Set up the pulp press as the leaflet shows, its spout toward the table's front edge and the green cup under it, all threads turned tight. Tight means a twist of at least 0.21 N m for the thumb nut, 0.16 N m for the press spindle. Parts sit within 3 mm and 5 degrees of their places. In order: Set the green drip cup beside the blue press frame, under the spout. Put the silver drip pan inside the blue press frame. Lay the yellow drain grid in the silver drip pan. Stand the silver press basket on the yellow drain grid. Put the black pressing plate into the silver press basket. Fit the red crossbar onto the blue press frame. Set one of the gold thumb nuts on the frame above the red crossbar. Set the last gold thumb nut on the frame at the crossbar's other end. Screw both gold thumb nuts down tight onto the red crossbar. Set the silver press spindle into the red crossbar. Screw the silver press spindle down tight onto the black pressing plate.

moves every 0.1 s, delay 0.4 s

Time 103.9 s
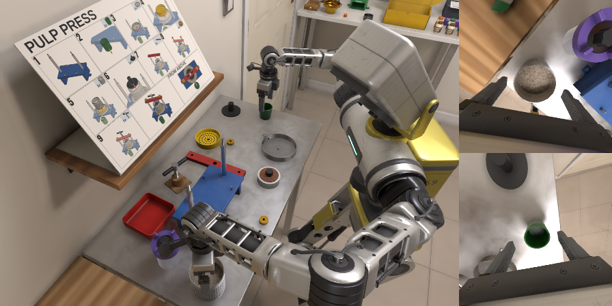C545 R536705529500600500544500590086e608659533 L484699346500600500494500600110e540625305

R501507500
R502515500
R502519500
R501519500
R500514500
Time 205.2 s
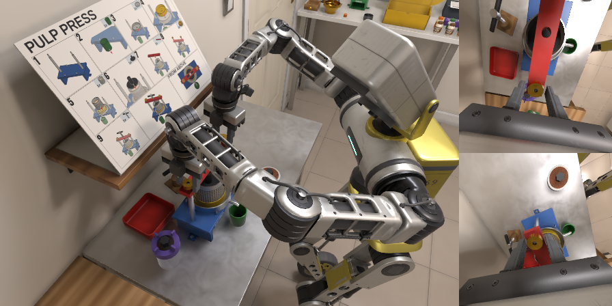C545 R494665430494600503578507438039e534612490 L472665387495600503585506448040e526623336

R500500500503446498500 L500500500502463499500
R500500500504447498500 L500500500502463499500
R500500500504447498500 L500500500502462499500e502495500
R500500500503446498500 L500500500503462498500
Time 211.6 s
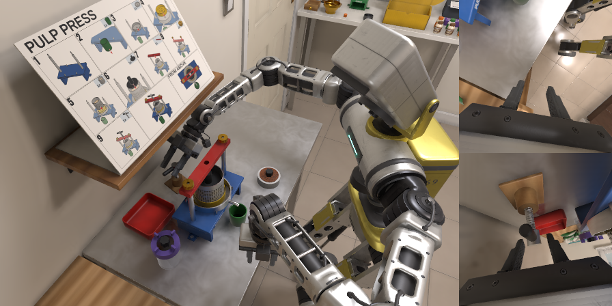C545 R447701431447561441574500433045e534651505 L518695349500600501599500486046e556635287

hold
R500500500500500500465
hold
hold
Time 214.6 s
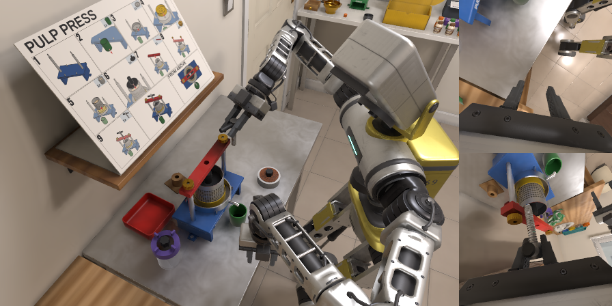C545 R495650420442561447567500426021e552625519 L518695349500600500599500486046e556635288

R484501491
R492500497500499501500
R496500499
hold
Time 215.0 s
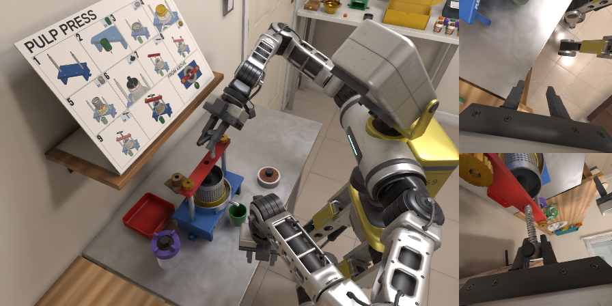C545 R481648405447561441574499433021e539621504 L518695349500600500599500486046e556635288

hold
hold
hold
hold
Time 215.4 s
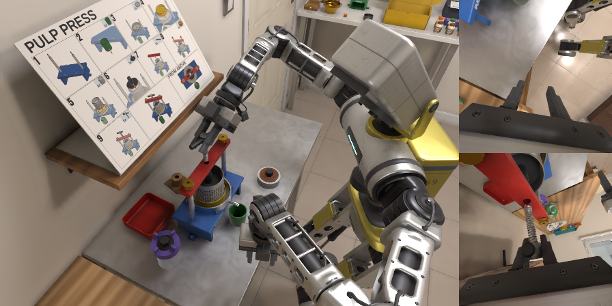C545 R477648403447561441575500434021e536622501 L518695349500600501599500486046e556635287

R500500500
R501502499
R501504498500500499500
R500504499
R500504500
R500505500
R500505500
R501506500
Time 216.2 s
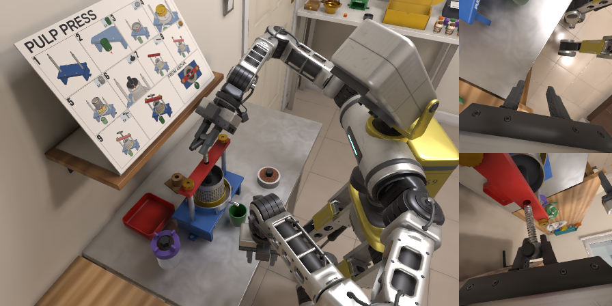C545 R477649403448561441575500434021e536623501 L518695349500600501599500486046e556635287

R500507500 L500500500
R499499499500500500500
hold
hold
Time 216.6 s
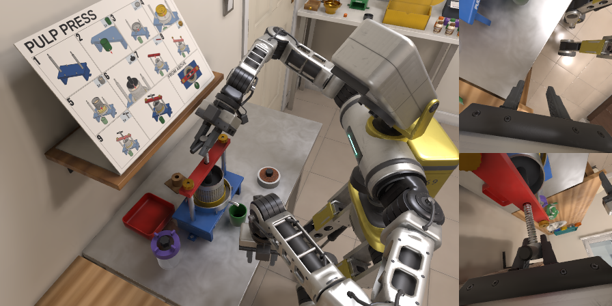C545 R477650403447560440575499434021e536623501 L519695349500600501599500486046e556635287

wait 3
R498499501501508499500
R496500503501518499500
R495500505500525499500
R495499506500529499500
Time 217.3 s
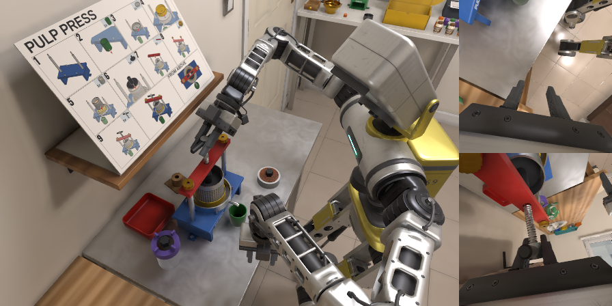C545 R477650403447560440575500433021e536624501 L519694349500600501599500486046e556635287

R496499507500531499500
R497499507500530500500
R498499507500527500500e495484470
R498499505500522500500e496487473
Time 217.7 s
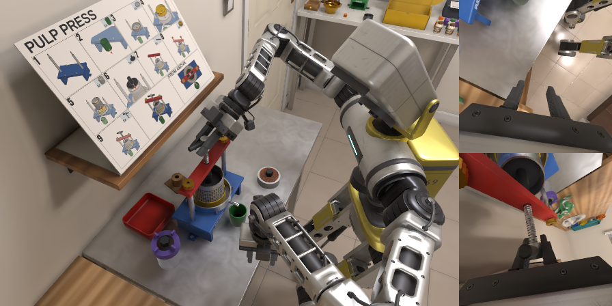C545 R476651405433561458553500415021e535620498 L519695349500600501599500486046e556635287

R499498503500513500500e498493484
R499497501
R499496500
R499495500
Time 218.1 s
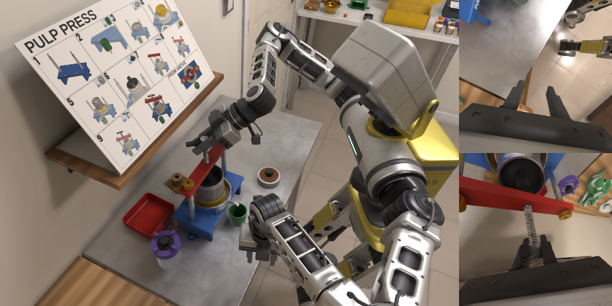C545 R475651407422561489513499401021e532613486 L519695349500600500599500486046e556635287

hold
hold
R500500500
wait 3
R500500500500500500540
R500500500500500500540
R500500500500500500540
R500500500500500500540
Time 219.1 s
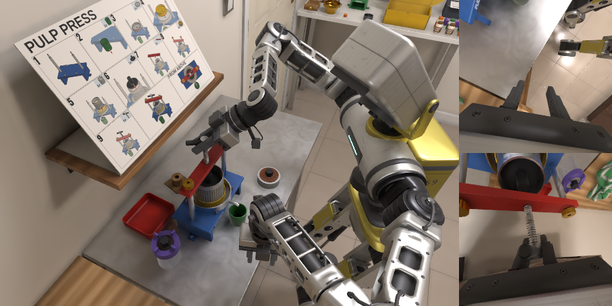C545 R475651408421561495506500400021e531611482 L519695349500600501599500486046e556635287

R500500500500500500540
R500500500500500500511
R504498499500500498500
R515493498500500493500
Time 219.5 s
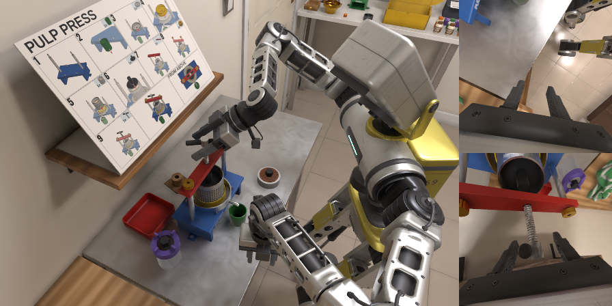C545 R475651408421561495506500400084e531611482 L519695349500600501599500486046e556635287

R522491496501500488500
R519495494501500484500 L500500500
R515500491501500483500
R516502488501500485500
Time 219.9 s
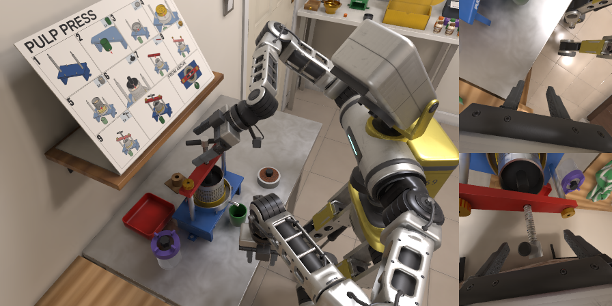C545 R476650408423563495506499400110e532611481 L518695349500600501599500486046e556635287

R518501483501500489500
R519501474501500494500
R514501467
R501501463
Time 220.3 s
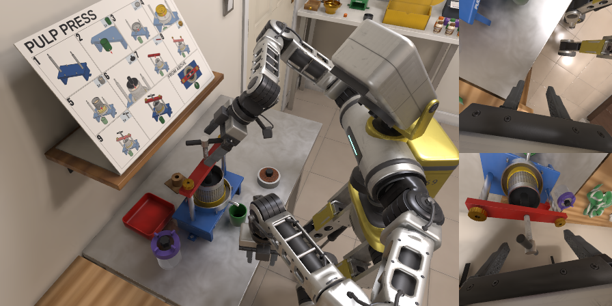C545 R485648405439579496505499400110e532609478 L518695349500600501599500486046e556635287

R487500465
R473501474
R464501488
R462501504
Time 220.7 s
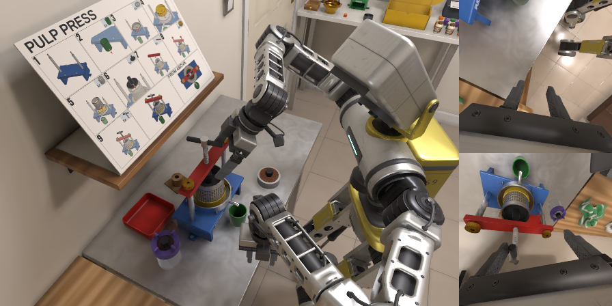C545 R491649393446584497505500400110e531607468 L518695349500600500599500486046e556635288

R468501519
R479501531
R493501537e501498536
R509502537
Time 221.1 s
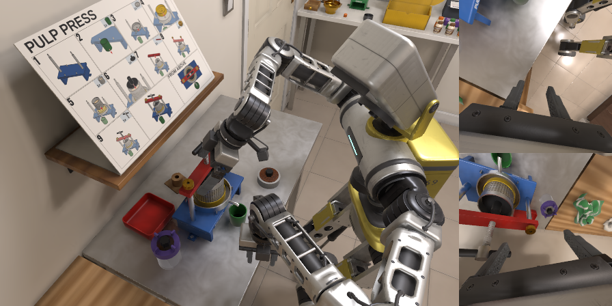C545 R479649384446584497505500400110e529610454 L518695349500600500599500486046e556635288

R524502530
R534501516
R537501500
R534502484
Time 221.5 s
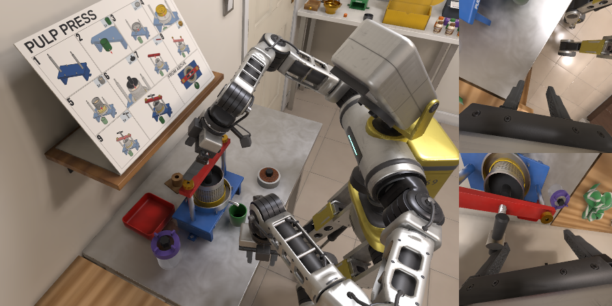C545 R472650397445584497505500400110e528612464 L518695349500600501599500486046e556635287

R525501472
R511501464
R495501463
R480501468
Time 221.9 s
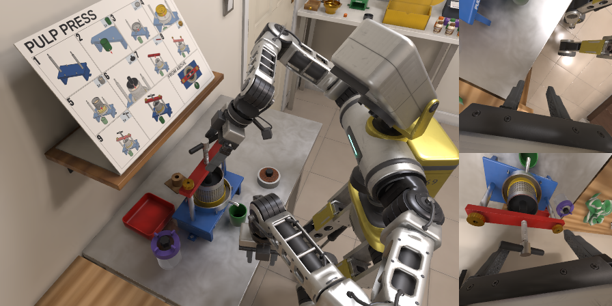C545 R487650402445584497506500400110e531609475 L518695349500600501599500486046e556635287

R469501479
R463501496
R464501511
R472501526
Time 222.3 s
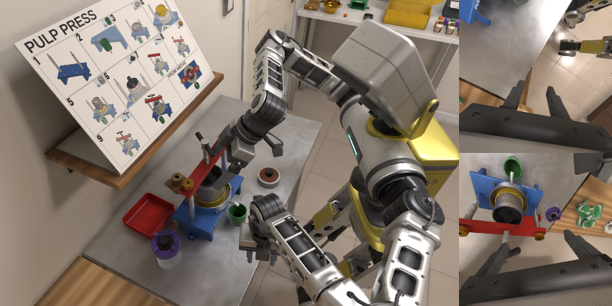C545 R489651387446584497505500400110e530608462 L518695349500600500599500486046e556635288

R485501535
R501501538
R516502534
R529502523e509492531
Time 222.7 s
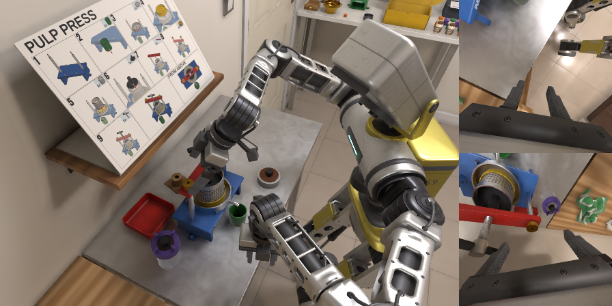C545 R474651387446584497505500400110e528612455 L518695349500600501599500486046e556635288

R536501509
R536501493
R530501478
R519502467
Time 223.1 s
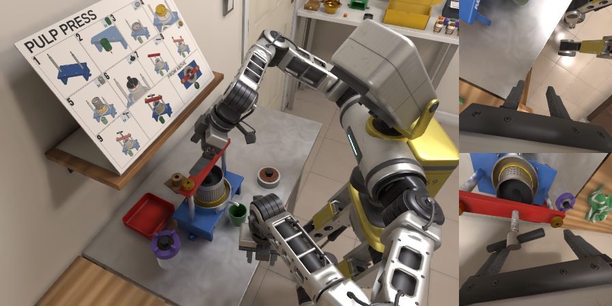C545 R476652402445584497506500400110e528612470 L518695349500600501599500486046e556635287

R504502462
R487501464
R474501473
R465501487
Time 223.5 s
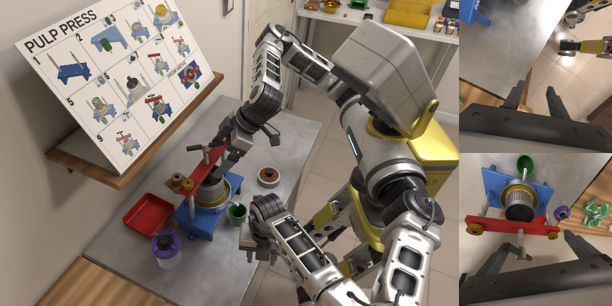C545 R491653397445584497506500400110e531608472 L518695349500600501599500486046e556635288

R463501503
R467501519
R477501530
R493501537
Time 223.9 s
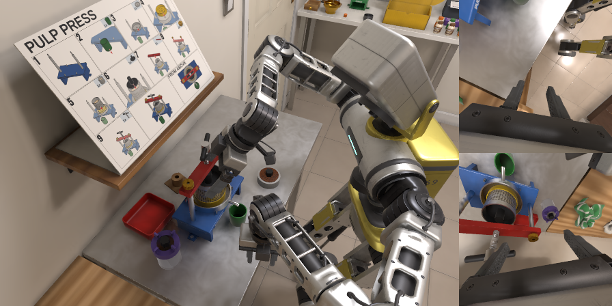C545 R484653384446584497505500400110e529610457 L518695349500600500599500486046e556635288

R508501537
R522501530
R533502517
R538502501e508490510
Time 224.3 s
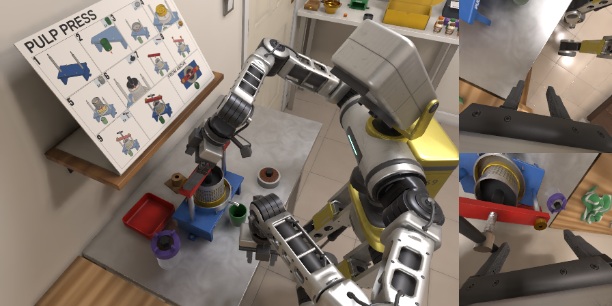C545 R472654393446584497505500400110e527613460 L518695349500600501599500486046e556635287

R535501486e505489494
R525501472e500492478
R512501464e498496467
R496501463
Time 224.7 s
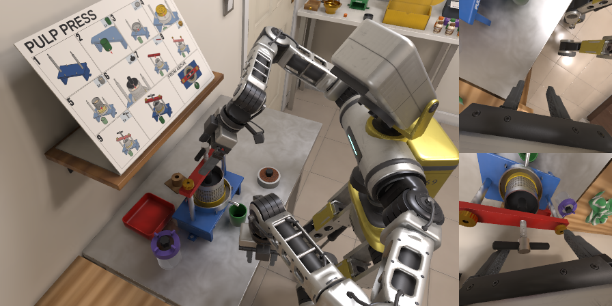C545 R482654403445584497506500400110e529612474 L518695349500600501599500486046e556635287

R481501468
R469501479
R463501494
R464501510
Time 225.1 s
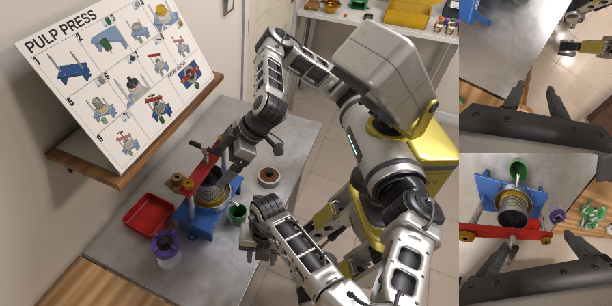C545 R491655391446584497505500400110e530608466 L518695349500600500599500486046e556635288

R471501524
R484501534
R500501538
R516501535
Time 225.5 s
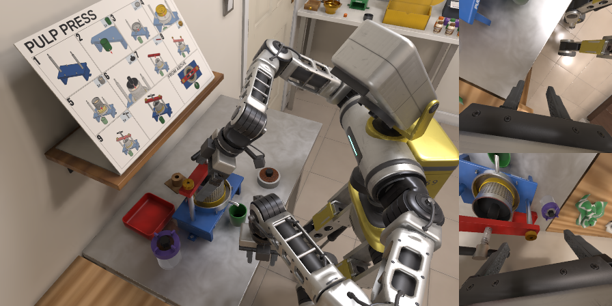C545 R478655384446584497505500400110e528612455 L518695349500600501599500486046e556635288

R528501525
R536502510
R537502494
R530501479
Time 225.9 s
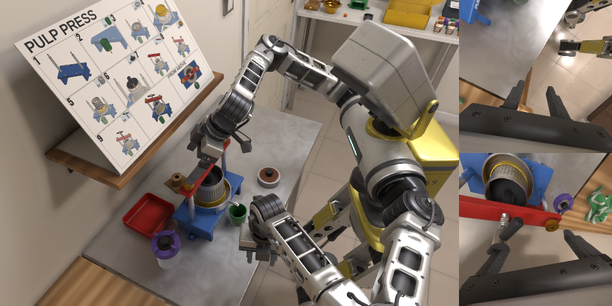C545 R473656399445584497506500400110e527614466 L518695349500600501599500486046e556635287

R519501468e500492471
R505501462
R490501463
R475501472
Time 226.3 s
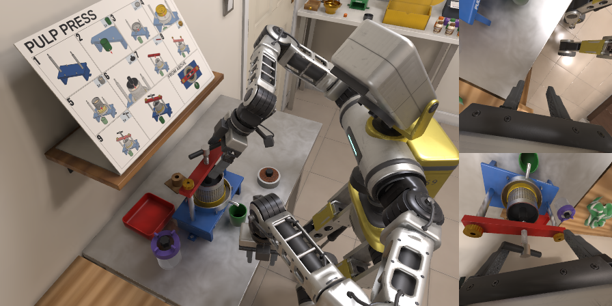C545 R488656401445584497506500400110e530611475 L518695349500600501599500486046e556635287

R465501486
R462501502
R467501517
R477501530
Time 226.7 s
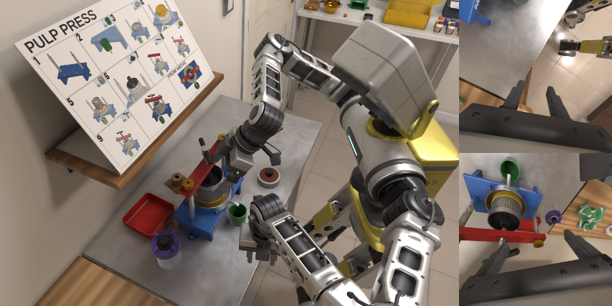C545 R488657385446584497505500400110e529610460 L519695349500600500599500486046e556635288

R489501535
R501501531
R509502523
R510501515
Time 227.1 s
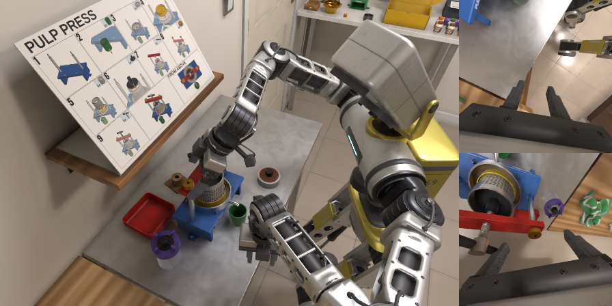C545 R473657388446584497505500400110e527614457 L518695349500600501599500486046e556635288

R507501508
R504500503
hold
R500500500
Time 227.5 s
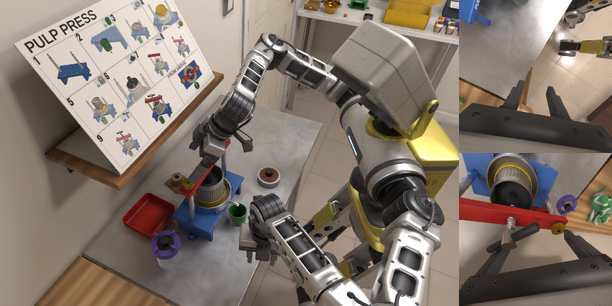C545 R474658400445584497506500400110e527614469 L518695349500600501599500486046e556635287

hold
R501500500
R503500501
R505500502
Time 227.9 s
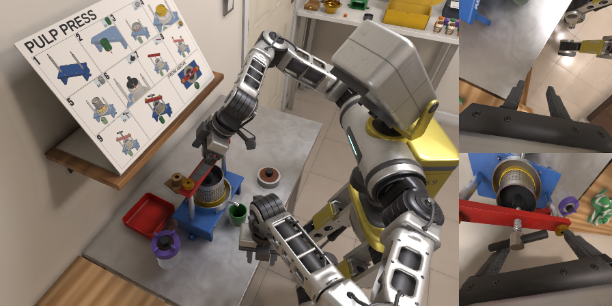C545 R475658402446584497506500400110e528614472 L518695349500600501599500486046e556635287

R505500503
R505500502
R505501502
R505501502
R505500502
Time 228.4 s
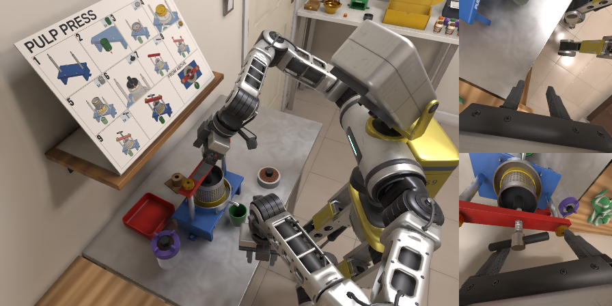C545 R476658402446584497506500400110e528613473 L518695349500600501599500486046e556635287

R505500501
R506500501
R507500501
R507500500
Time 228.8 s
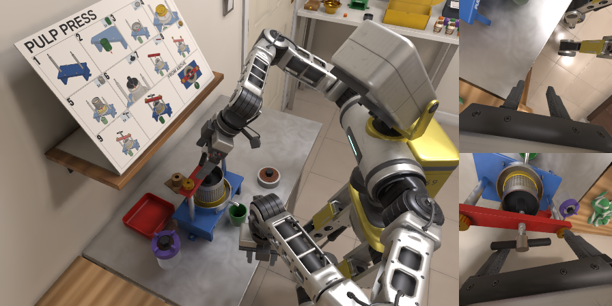C545 R478658403446584497506500400110e529613474 L518695349500600501599500486046e556635287

R507501500
R507501499
R507501499
R508501498
